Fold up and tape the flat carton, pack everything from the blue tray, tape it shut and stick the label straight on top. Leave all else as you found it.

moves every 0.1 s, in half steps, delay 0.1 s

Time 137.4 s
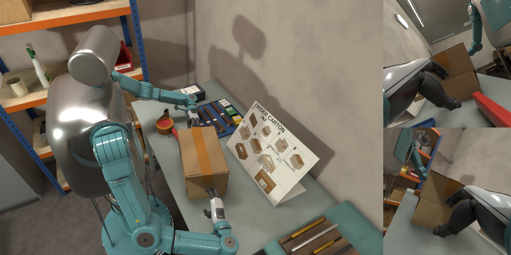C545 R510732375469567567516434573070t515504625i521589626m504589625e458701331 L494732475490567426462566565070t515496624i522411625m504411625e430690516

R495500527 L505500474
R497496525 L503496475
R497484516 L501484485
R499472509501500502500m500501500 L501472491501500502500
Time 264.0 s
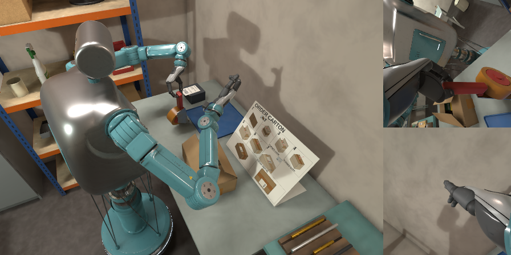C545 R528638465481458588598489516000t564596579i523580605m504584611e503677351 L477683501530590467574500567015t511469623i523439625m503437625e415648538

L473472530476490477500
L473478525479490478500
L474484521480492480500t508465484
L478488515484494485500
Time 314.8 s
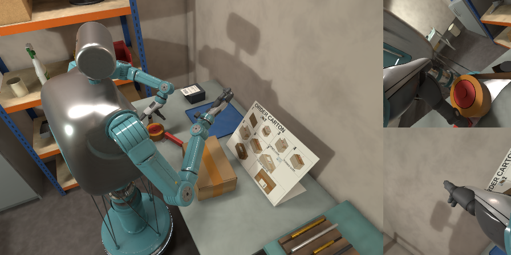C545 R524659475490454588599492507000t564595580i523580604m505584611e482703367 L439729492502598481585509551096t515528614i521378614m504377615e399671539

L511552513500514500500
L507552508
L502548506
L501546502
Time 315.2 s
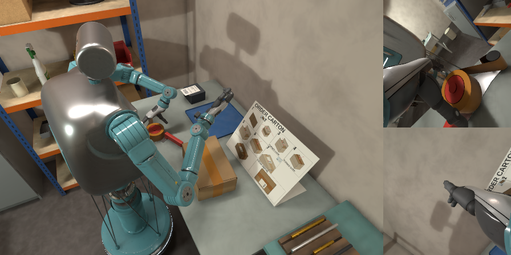C545 R524659475490454588599492507000t564595580i523580604m505584611e482703367 L441738494500598480589509545096t515528614i521378614m504377615e402674536

L500534500
L500516500
hold
L500500500i500502501m500501500
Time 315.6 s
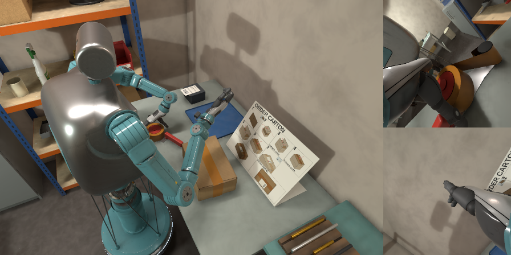C545 R524659475490454588599492507000t564595580i523580604m505584611e482703367 L441745494500598481589509545096t515528614i521378614m504377615e403677534

Lt500495503i500506504m500505504
hold
Li500505504m500505504
Li500505503m500506503
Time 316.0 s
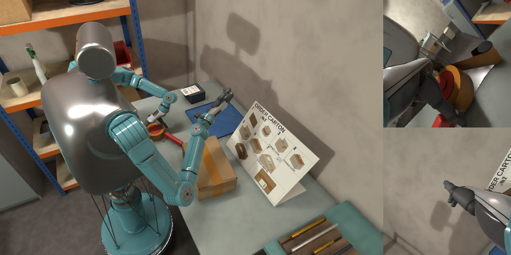C545 R524659475490454588599492507000t564595580i523580604m505584611e482703367 L441745494500598481589509545096t515525616i521383617m504382618e403677534

Li500506504m500506504
Lt500498501i500506503m500505503
Lt500497502i500505503m500505503
Lt500496503i500501501m500506503
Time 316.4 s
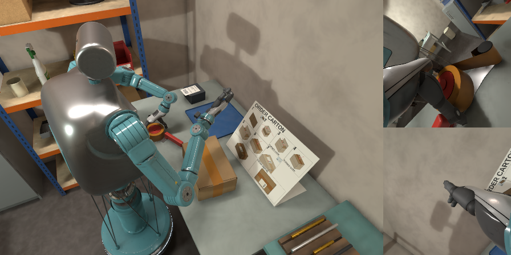C545 R524659475490454588599492507000t564595580i523580604m505584611e482703367 L441745494500598481589509545096t515522617i521388621m504388623e403677534

Lt500496502m500505502
Lt500497502i500501500m500505502
Lt500494503m500505500
Li500501500m500499500
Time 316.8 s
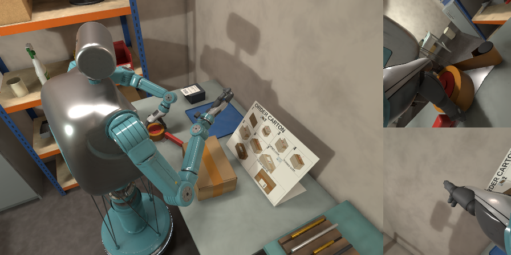C545 R524659475490454588599492507000t564595580i523580604m505584611e482703367 L441745494500598481589509545096t515518620i521388621m504394625e403677534

Lt501491502i500508503m500503500
Lt501476505i499519506m500509502
Lt501462504i499529507m500517502
Lt501461503i499530506m500517502
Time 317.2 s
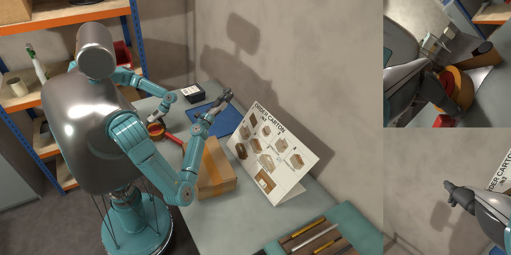C545 R524659475490454588599492507000t564595580i523580604m505584611e482703367 L441745494500598481589509545096t515512622i521391622m504395625e403677534

Lm500517501
Li499528505
Lt501464502
hold
hold
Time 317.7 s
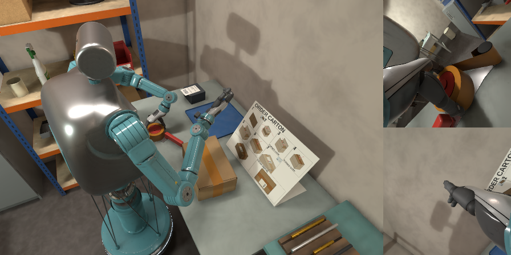C545 R524659475490454588599492507000t564595580i523580604m505584611e482703367 L441745494500598481589509545096t515510623i521392622m504394626e403677534

L512504508499508498500t500466502i500530506m500520501
L526504518499516498500
L534502523499518498500
L535502525500518500500t498468501e540486483
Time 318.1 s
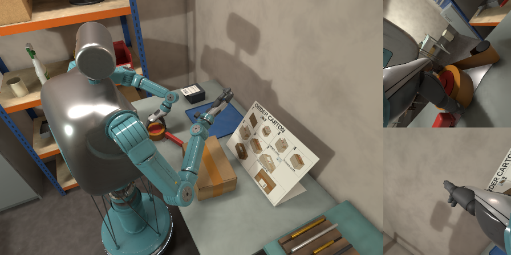C545 R524659474490454588599492507000t564595580i523580604m505584611e482703367 L443745496499598480591509540096t516508623i520388621m504392625e406677533

L535502525502518499500
L534502523501518497500
L522502513
L508502505
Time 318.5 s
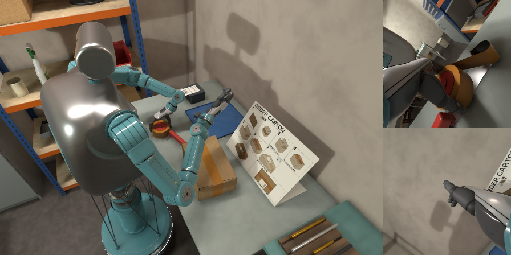C545 R524659474490454588599492507000t564595580i523580604m505584611e482703367 L450745501496598481596510528096t516508624i521388621m504391626e414674529

Lt497469501m501523501
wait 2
Lt498485502i500516505m500512501
Lt501500500i500500501m499500500
L501502502t500501500i500499500m500499500
Lt500502500i500501500m500499499
